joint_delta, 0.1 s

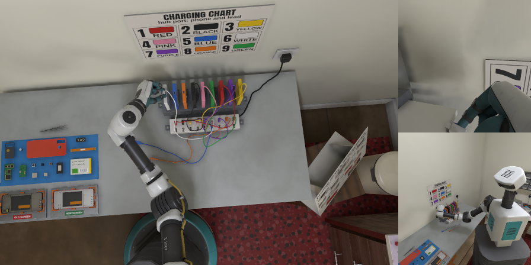R joints 30 22 69 -34 -75 7, 508 -560 1007, -34 -65 -68, 88 -48 2, 1, tips 17 35 125, 16 58 125, 7 45 63, -10 43 55, -22 42 50. Torso joints 430. Base. Camera 166 -430 2091, 13 -11 -99, -70 -71 -1

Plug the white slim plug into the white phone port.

R500501502501499499499t500513496i502486495m500500500r500500500l500500500
